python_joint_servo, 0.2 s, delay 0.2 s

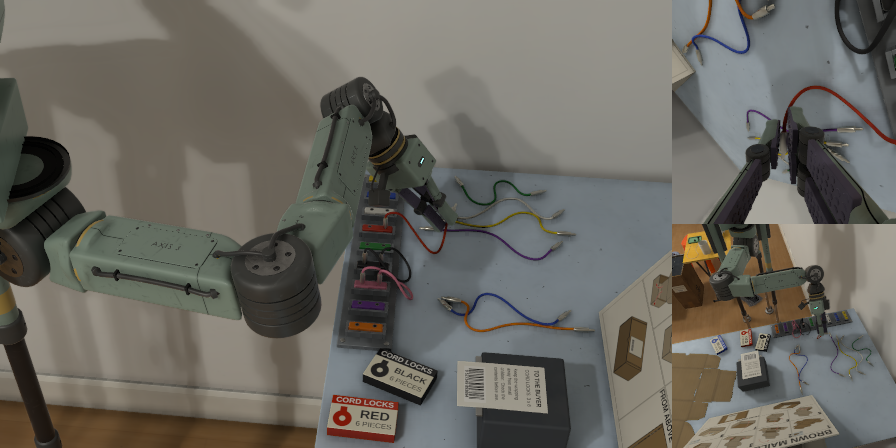R joints 35 96 -85 110 61 -87 24, 810 142 85, 59 -7 -80, -61 61 -51, 7. Torso joints 601. Base. Camera 525 -973 1015, 8 76 -64, 99 -10 0
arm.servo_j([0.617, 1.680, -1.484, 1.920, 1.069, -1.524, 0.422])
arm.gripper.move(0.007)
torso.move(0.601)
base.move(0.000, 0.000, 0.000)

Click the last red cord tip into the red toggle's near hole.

arm.servo_j([0.645, 1.852, -1.646, 2.179, 0.827, -1.426, 0.040])
arm.gripper.move(0.000)
